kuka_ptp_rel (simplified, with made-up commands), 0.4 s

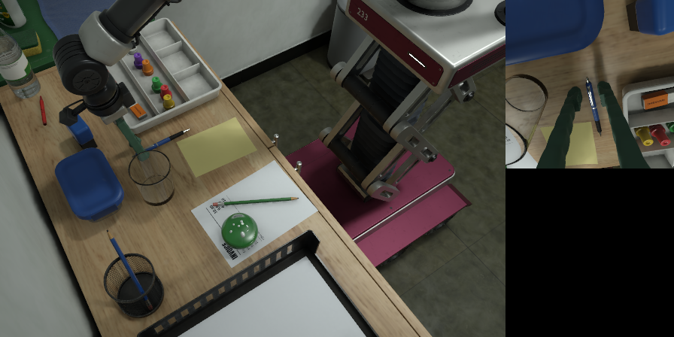R joints 11 78 5 46 -7 64 -7, 691 -115 28, -16 0 -99, 1 -100 0, 25. Torso joints 291. Camera 785 486 799, -29 -46 -84, -84 54 0

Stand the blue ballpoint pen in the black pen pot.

PTP_REL {A1 0.11, A2 1.13, A3 -0.09, A4 -0.79, A5 0.11, A6 -0.29, A7 0.28}
